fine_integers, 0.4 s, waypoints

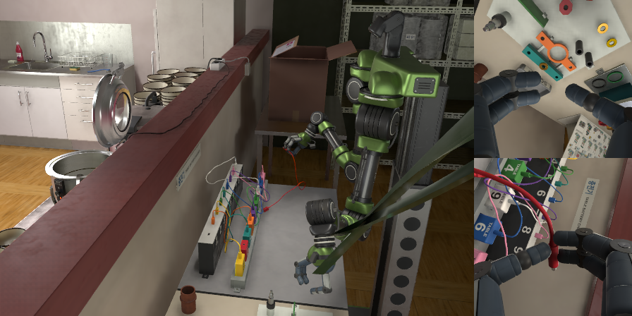R 409 -333 283, 73 60 -33, 10 39 91, 3, tips 0 -11 126, 12 9 130, -12 10 130. L 282 631 233, 31 10 -95, -65 75 -13, 26, tips 0 22 130, 12 -21 131, -12 -21 131. Base. Camera 321 1699 1097, 15 -91 -39, -99 -17 1
40880,-33267,28345,6759,20515,12916,338,0,-1084,12633,1152,886,12978,-1151,1041,13002,28173,63071,23327,-10043,26270,-258,2599,0,2210,12952,1152,-2097,13053,-1151,-2101,13073,0,0,0

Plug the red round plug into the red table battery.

41702,-27438,39942,3595,17838,16329,0,0,-4,11967,1151,-129,12395,-1152,-60,12396,28198,63060,23311,-10048,26282,-263,2592,0,2268,13011,1152,-2146,13075,-1152,-2044,13053,-13,-7,-1
